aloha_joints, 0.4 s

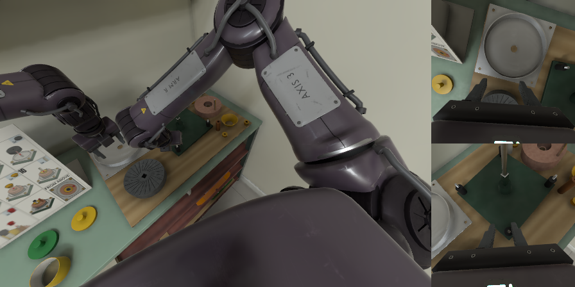R joints 117 -2 -126 99 -65 -7 28, 522 -19 952, 49 -18 -85, -34 -94 0, 35. L joints 121 28 -129 95 -66 13 3, 556 192 992, 17 10 -98, 51 -86 0, 70. Torso joints 741. Base. Head -25 54. Camera 122 -30 1441, 52 -25 -82, -43 -90 0
[2.106, 0.492, -2.247, 1.655, -1.144, 0.232, 0.058, 0.64, 2.033, -0.040, -2.197, 1.727, -1.140, -0.118, 0.493, 0.32, 0.741, 0.000, 0.000, 0.000, -0.441, 0.951]

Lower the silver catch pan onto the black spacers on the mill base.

[1.976, 0.639, -2.199, 1.730, -1.164, -0.223, 0.023, 0.18, 1.998, -0.036, -2.203, 1.578, -0.980, -0.174, 0.097, 0.18, 0.741, 0.000, 0.000, 0.000, -0.441, 0.951]
